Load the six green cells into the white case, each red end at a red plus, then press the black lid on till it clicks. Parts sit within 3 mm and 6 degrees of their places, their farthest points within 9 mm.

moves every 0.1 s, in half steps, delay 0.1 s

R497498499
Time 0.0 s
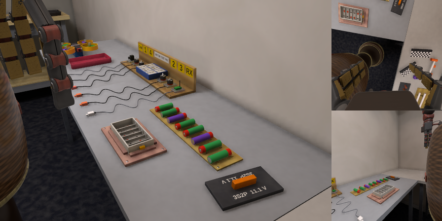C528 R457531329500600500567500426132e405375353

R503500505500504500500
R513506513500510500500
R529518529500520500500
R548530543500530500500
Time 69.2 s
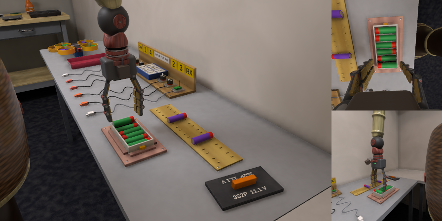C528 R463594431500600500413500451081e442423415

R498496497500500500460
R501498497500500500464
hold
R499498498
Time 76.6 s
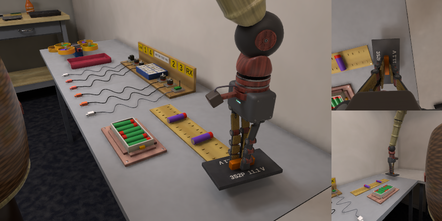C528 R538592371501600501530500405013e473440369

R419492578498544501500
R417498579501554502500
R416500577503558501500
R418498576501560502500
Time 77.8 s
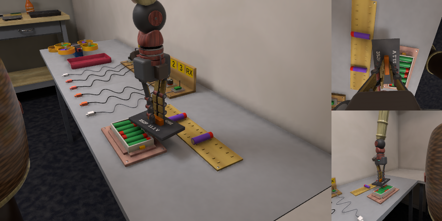C528 R486591420501600499422500437013e452424404

R472496524501518502500
R487498510501508502500
hold
hold
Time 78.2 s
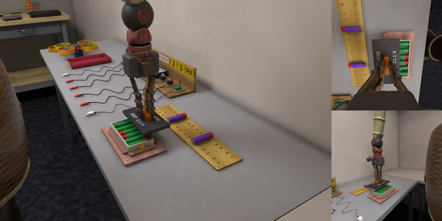C528 R480591426500600500413500450013e449424409

hold
Re508500509
hold
hold
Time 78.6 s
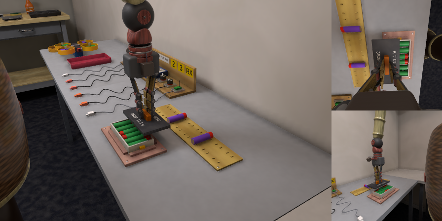C528 R480591426500600500413500450013e450423409

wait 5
R499496498
hold
hold
R499498498
hold
R496498498
R488498491
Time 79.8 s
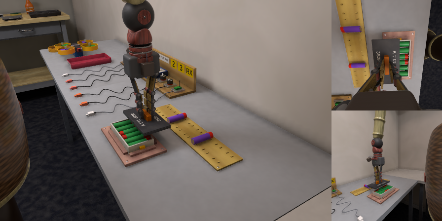C528 R480591426500600500413500450013e450423409

R474500485
R461502479
R454506474
R458508477
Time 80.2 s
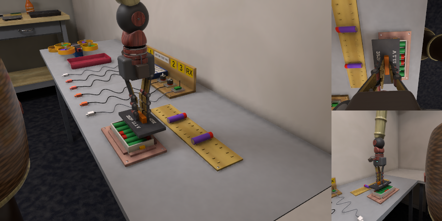C528 R475592424500600500413500450013e449423408

R471508483
R486512492
R495514496
R497514499
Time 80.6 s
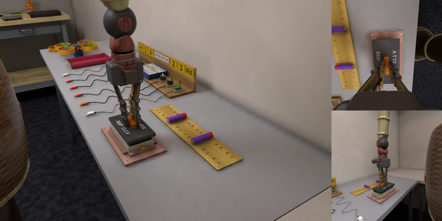C528 R469594420500600500413500450013e448424408

R499512498499502498500
R499510498
R497508499
hold
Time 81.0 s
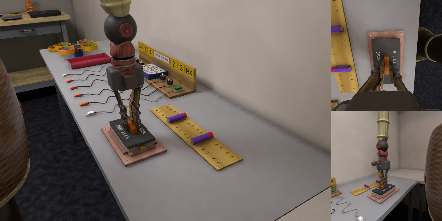C528 R469598420500600499413500451013e449427409

R499502498
hold
hold
R499506498
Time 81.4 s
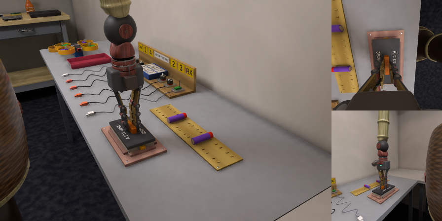C528 R469598420500600500413500451013e450427409

R499510498
R499516498
R499522498500500500500
R499524498
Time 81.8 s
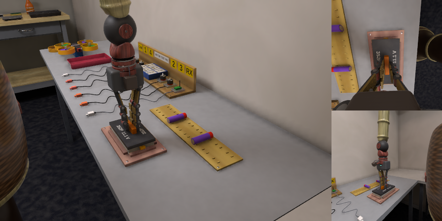C528 R469598420500600500413500451013e450427409

R499526498
hold
hold
R499518498
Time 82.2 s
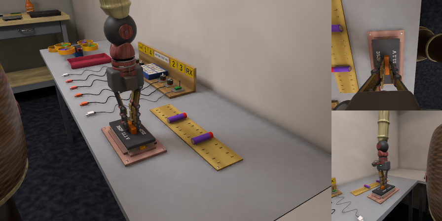C528 R469598420500600500413500451013e450428409

R499512498
R499504498
R499498498500500500513
hold
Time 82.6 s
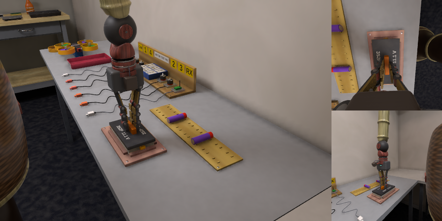C528 R469598420500600500413500451013e450427409

hold
hold
hold
hold
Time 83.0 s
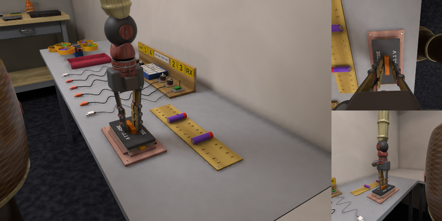C528 R469598420500600500413500451026e450427409

R497494499500500500524
R497480499
R499464498500500500540
R499440498500500500540
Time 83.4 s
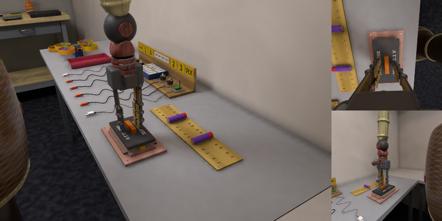C528 R469595420500600500413500451045e448424408

R499418498500500500540
R498412501500500500540
R497420499500500500540
R500442500500500500540
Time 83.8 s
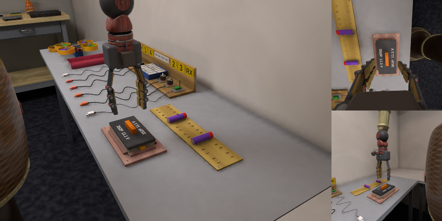C528 R469580420501600500413501451076e442413405

R500464500500500500540
R499482498499500503540
R500492500498500501534
R499498498500500500500
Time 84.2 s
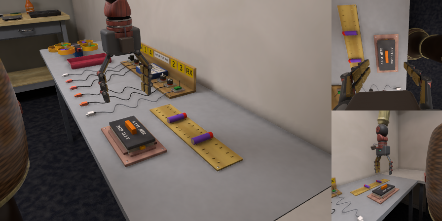C528 R469573420500600500413500451111e438406402

hold
hold
hold
hold
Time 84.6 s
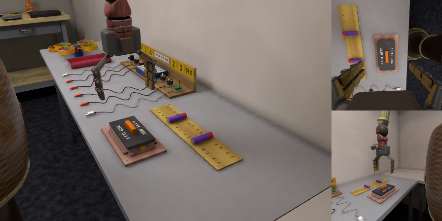C528 R469573420500600500413500451132e438406402

hold
hold
hold
hold
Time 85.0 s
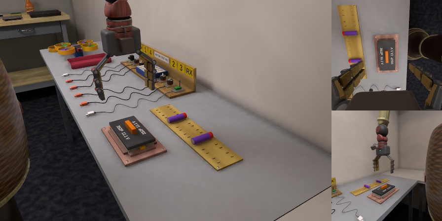C528 R469573420500600500413500451132e438406402

hold
hold
hold
hold
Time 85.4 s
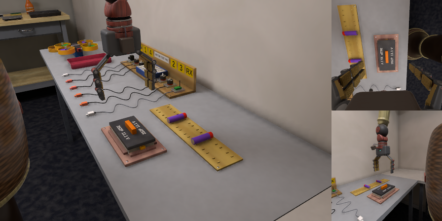C528 R469573420500600500413500451132e438406402

done
